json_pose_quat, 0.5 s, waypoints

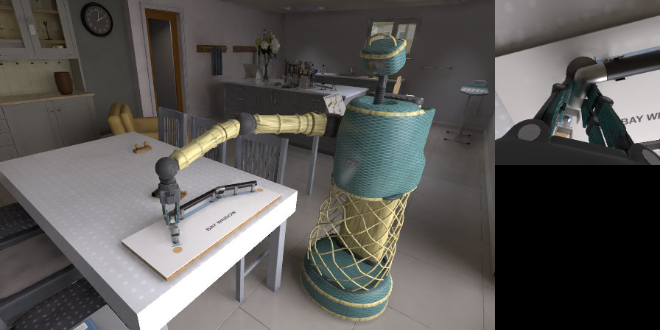R 1018 -316 813, 0 0 -100, -95 30 -1, 26. Base. Camera 1385 609 1483, -59 -70 -40, -77 64 2
{"arm": {"position": [1.018, -0.316, 0.813], "rotation": [0.001, -0.592, 0.806, -0.003], "gripper": 0.026}, "base": [0.000, 0.000, 0.000]}

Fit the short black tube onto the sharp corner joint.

{"arm": {"position": [1.018, -0.316, 0.811], "rotation": [0.004, -0.591, 0.806, -0.007], "gripper": 0.042}}
